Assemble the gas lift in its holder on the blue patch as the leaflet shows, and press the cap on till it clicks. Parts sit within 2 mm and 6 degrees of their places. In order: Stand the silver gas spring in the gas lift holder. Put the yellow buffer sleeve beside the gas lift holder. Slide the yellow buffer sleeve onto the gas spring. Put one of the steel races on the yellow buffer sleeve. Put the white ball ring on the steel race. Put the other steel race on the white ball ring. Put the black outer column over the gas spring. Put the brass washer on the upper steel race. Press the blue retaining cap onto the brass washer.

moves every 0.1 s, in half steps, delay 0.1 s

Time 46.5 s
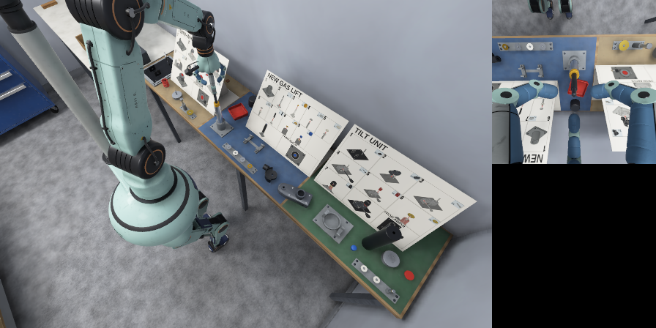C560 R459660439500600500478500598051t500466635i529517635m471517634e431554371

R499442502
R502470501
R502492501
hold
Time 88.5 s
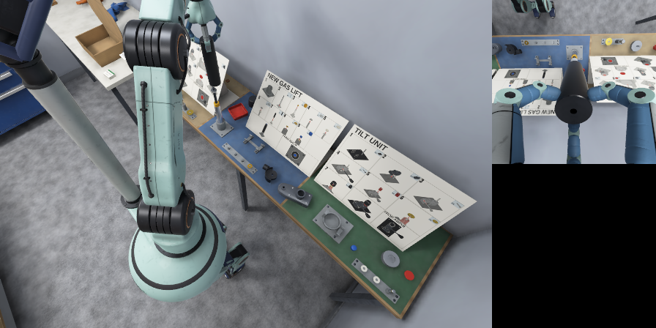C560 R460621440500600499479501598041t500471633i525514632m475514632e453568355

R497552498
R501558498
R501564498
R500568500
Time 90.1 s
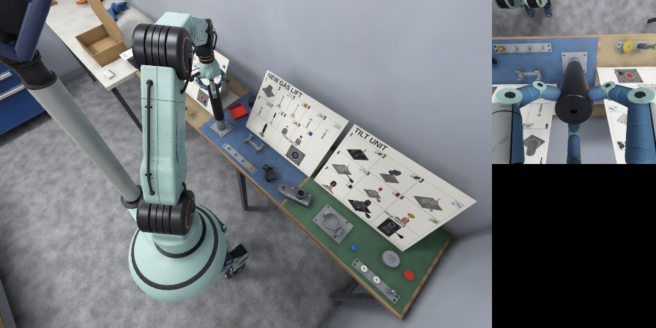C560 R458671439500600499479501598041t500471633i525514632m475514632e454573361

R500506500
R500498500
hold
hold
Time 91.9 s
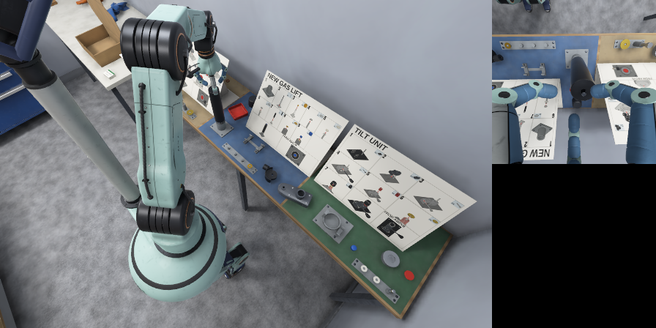C560 R462660433501600506478494597052t500466634i530517635m471517635e455566352

R550516413531500490500
R545546419530500489500
R538568429524502490500
R535580437514502490500
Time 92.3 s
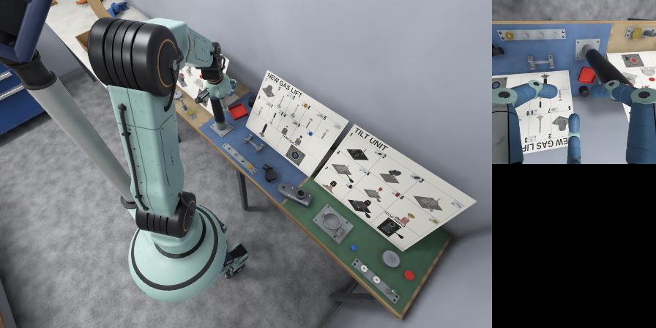C560 R473665415507595529477473594052t500466634i530517635m471517635e456554330

R533584440
R533584443494500498500
R535584444486500500500
R535584444480500503500
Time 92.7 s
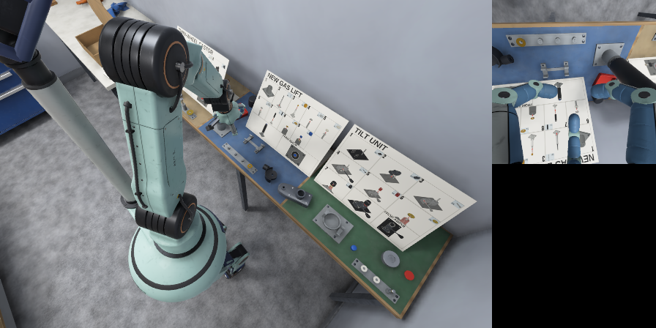C560 R480684402511595530477473593052t500466634i530517635m471517635e459555330

R535584444479500505500
R535582444479500505500
R535582444479500505500
R535582444481502506500
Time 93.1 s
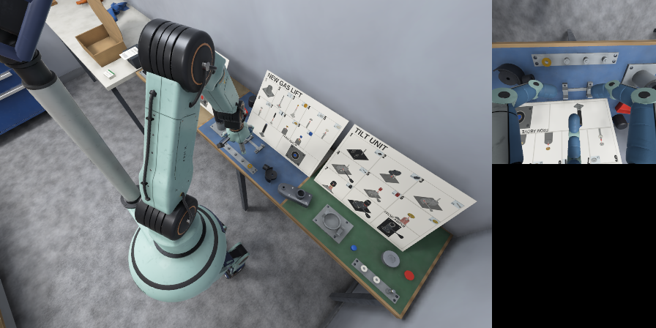C560 R488703389507599515478487597052t500466634i530517635m471517635e468562341

R532574452481502509500
R526560460481500509500
R518542471485500507500
R509520487
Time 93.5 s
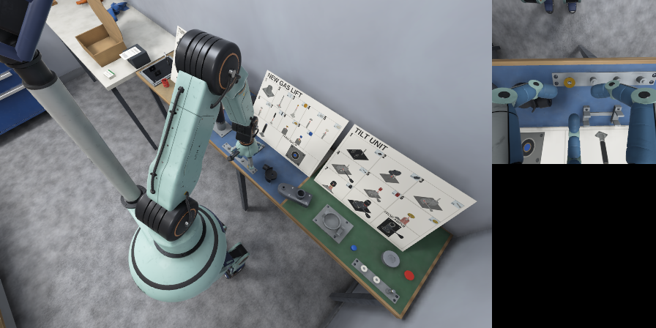C560 R494718379501600502478499598052t500466634i530517635m471517635e479573350

R502506497
hold
hold
hold
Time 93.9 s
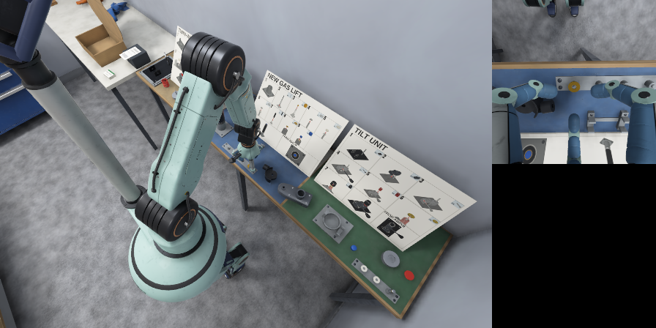C560 R495719378500600500479500598052t500466634i530517635m471517635e481575352

R500516500t500506498i495497498m504498498
R502532501
R502536501m503498498
R500534500t500501500i496498499m504497499
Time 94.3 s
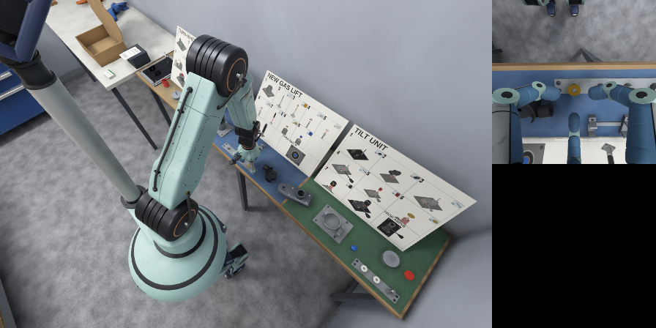C560 R495723378500600500479500598044t500470633i526515633m474516634e482578354

R500530500i496498500m504497500
R500526500t500497501
R500516500t500504498i492495497m508496497
R500506500t500505500i499499500m501500500
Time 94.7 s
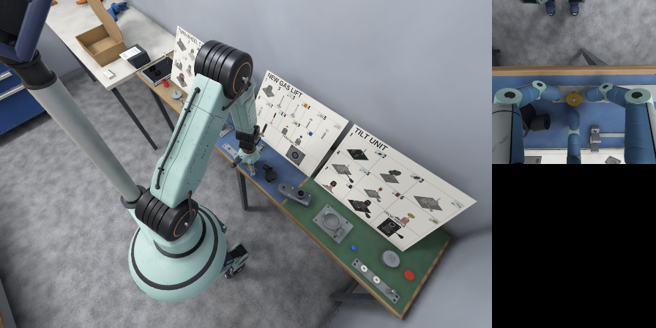C560 R495730378500600500479500598037t500470633i522513633m478512633e484583358

Rt500507497i494496496m506497496
R500500500t500502500i503501501m497501501
Ri503502501
hold
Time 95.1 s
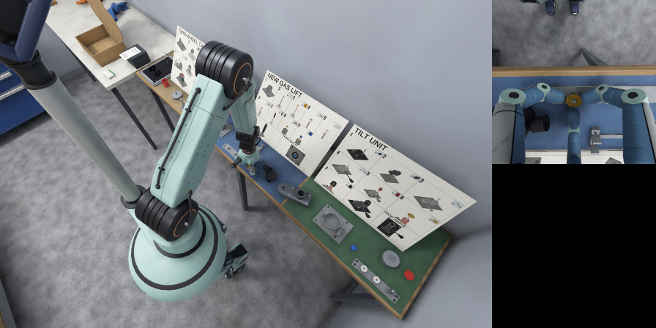C560 R495730378500600500479500598028t500477632i519510631m481511631e485584358

Rt500504501i497498501m503498501
Rt500505500i496498500
Rt500505500i496498500m504498500
Rt500504500i496498500m505498500
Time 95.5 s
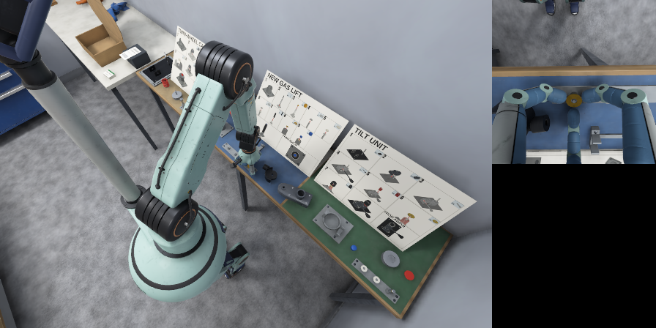C560 R495730378500600500479500598024t500480632i518510632m482510633e485584358

Ri496498500m505498500
Rt500503500i496498500m505498500
Rt500504500i496497500m504497500
Rt500499500i499499500m501499499
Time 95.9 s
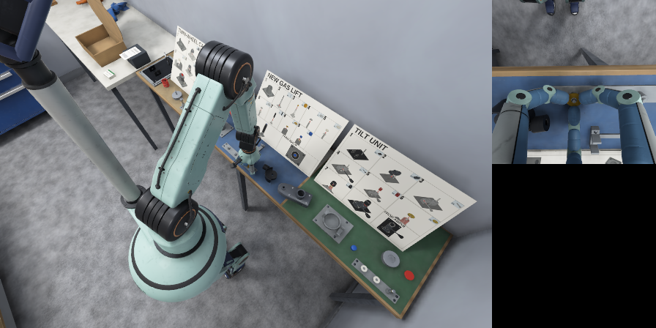C560 R495730378500600500479500598016t500484633i514508633m487508633e485584358

Rt500501498i497498497m503498497
R500502500499498502500t500502497i495497496m504497496
R500496500i496497497
R498468503501500498500
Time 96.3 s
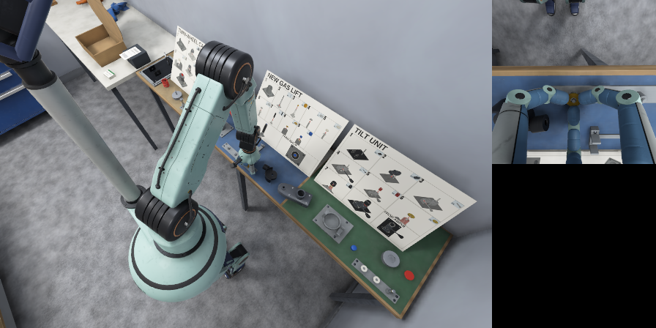C560 R495730379500600500478500598016t500483632i513508632m487507632e485584358

R494436508505500496500m504498498
R488416521509500494500
R482410532513500492500
R481410541519500491500
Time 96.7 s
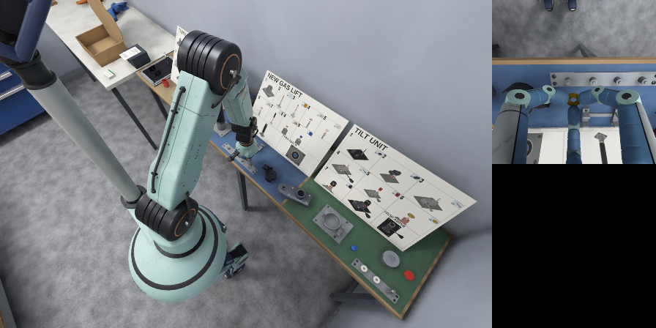C560 R493716382503600505478496597016t500483632i514508632m487507632e479574352

R480408542519500491500
R478408541517500493500
R477410543519500494500
R475416546521500495500
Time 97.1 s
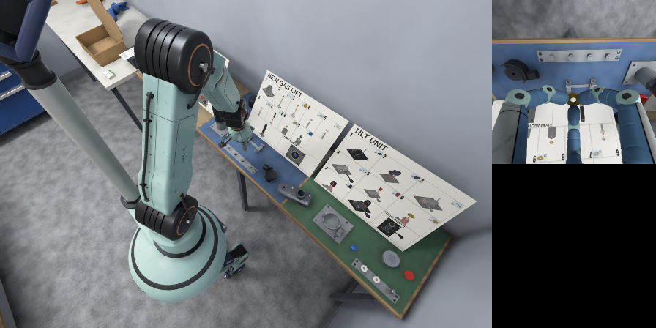C560 R489698390509598517477485596016t500483632i514508632m487507632e467561339

R470420552520500497500
R466426559517500497500
R464432565512498501500
R459438572504498505500
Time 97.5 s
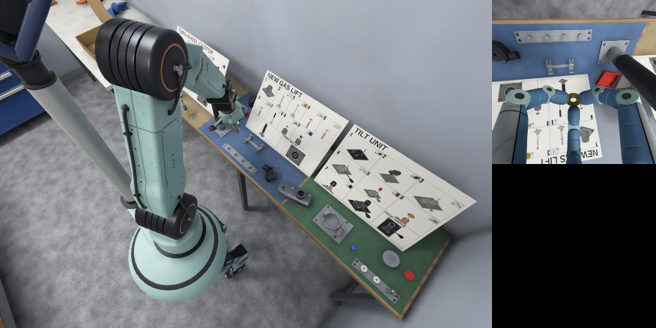C560 R483679402512594531477472593016t500483632i514508632m487507632e459554328

R456444576495498507500
R452452581486500510500
R450460585476500513500
R449466589470500511500
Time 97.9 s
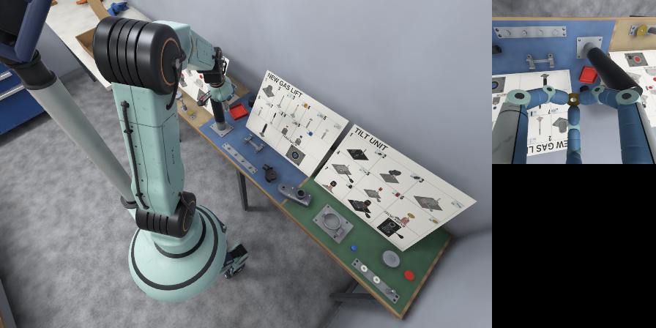C560 R472666420507597525478477595016t500483632i514508632m487507632e457555332

R452472586469500510500
R456478572473500508500
R467484553479498505500
R481490531489498502500
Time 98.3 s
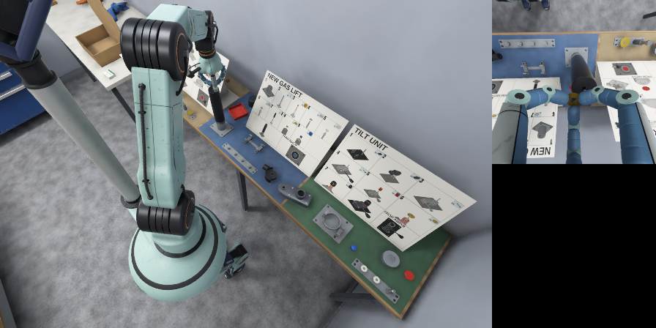C560 R461660437500600503478497598016t500483632i514508632m487507632e455566351

R494496513494500501500
hold
hold
hold
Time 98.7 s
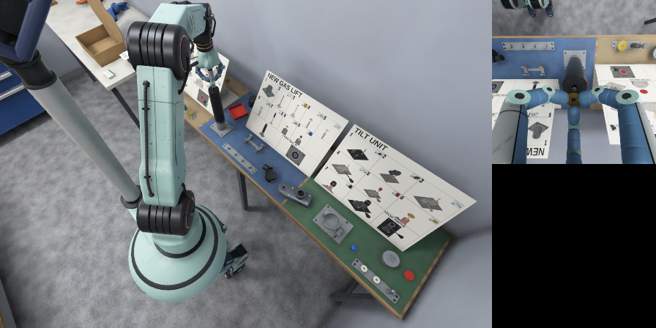C560 R459659439500600499478501598016t500483632i514508632m487507632e454570357

R500518500
R498534499
R498532499
R500524500
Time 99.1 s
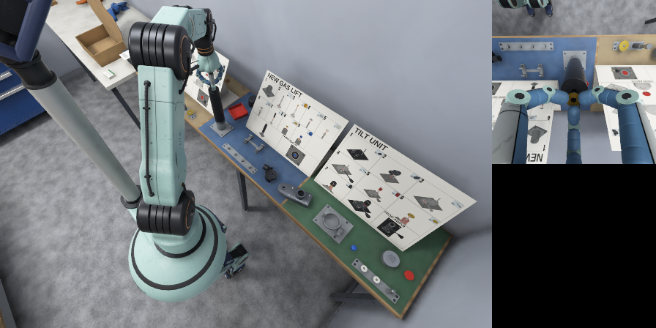C560 R459664439500600499478501598016t500483632i514508632m487507632e454571358

R500520500
R500518500
R500512500
R500504500
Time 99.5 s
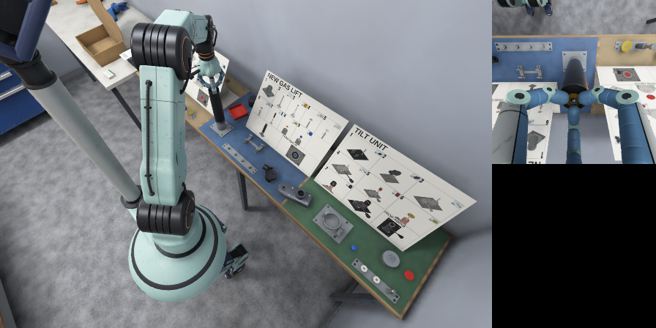C560 R459668439500600499478501598016t500483632i514508632m487507632e454572359

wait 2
Rt500501499i498498498m502499499
Rt500500501i499500500m501500500
Rt500498500i502501500m498501500
Rt500495500i504502500m496502500
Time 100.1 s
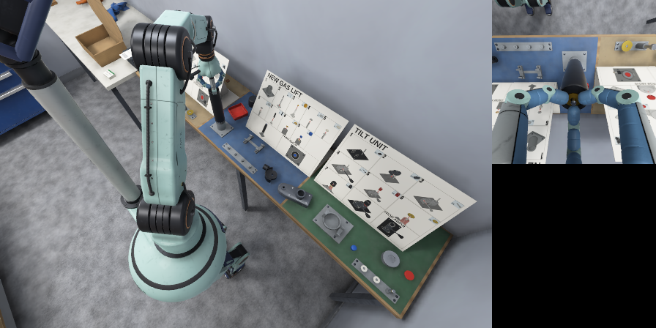C560 R459668439500600499478501598016t500483632i514507632m487507633e454572359

Rt500492500i508505500m491505500
Rt500494500m493504500
Rt500497500
hold
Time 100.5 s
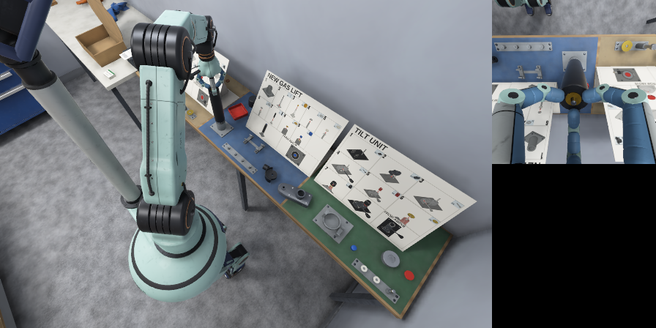C560 R459668439500600499478501598031t500476633i520511632m480511633e454572359

hold
hold
R502482494506500499500
R506450485516500499500
R519444459525498496500
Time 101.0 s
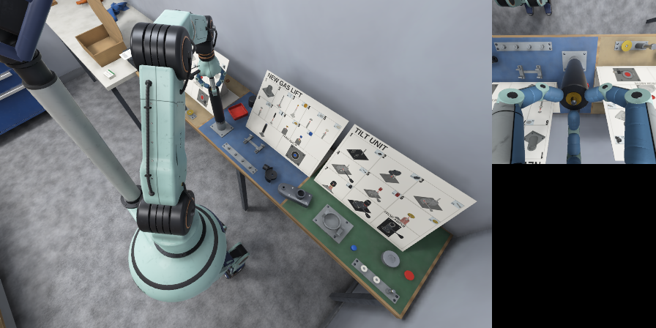C560 R459667439500600501478499598034t500475632i522513632m479512633e454571358

R536468425529494494500
R548488401531492490500
R548496397531492488500
R548498397529494486500
